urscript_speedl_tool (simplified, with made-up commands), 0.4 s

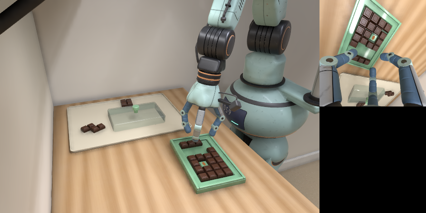R 112 390 564, -11 99 -12, -95 -14 -27, 54, tips 0 -49 146, 24 15 147, -24 14 147. Base. Camera 484, 1 48 88, 100 -2 0

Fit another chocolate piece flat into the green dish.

speedl(in_tool([-0.276, 0.130, -0.039, -0.13, -0.06, 0.02]), a=5)
rq_move(157)
set_thumb([0.000, 0.000, 0.000])
set_index([0.000, 0.000, 0.000])
set_middle([0.000, 0.000, 0.000])
set_base([0.000, 0.000, 0.000])
